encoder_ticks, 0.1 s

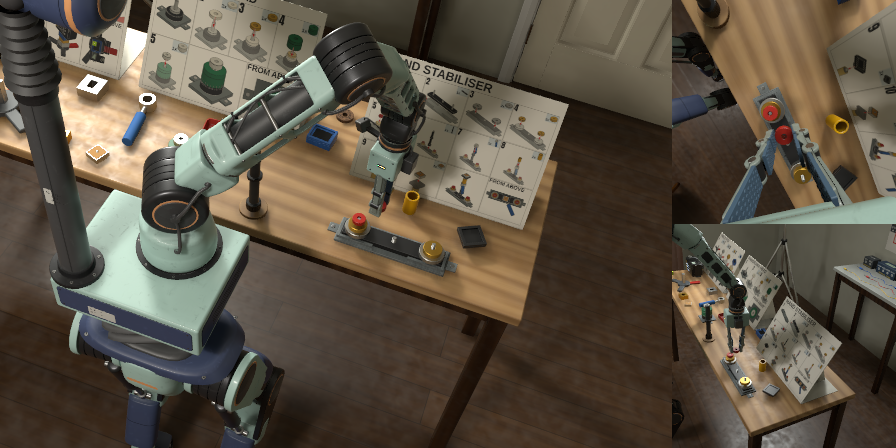R joints 65 42 34 111 -36 39 -89, 393 -281 119, 0 1 -100, 99 -17 0, 28. Torso joints 389. Base. Camera -749 -426 1425, 62 13 -77, 32 -94 11
2787,2521,2435,3308,1641,2488,1032,28,389,0,0,2048

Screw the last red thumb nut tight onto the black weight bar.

2876,2569,2495,3240,1586,2551,740,0,389,0,0,2048
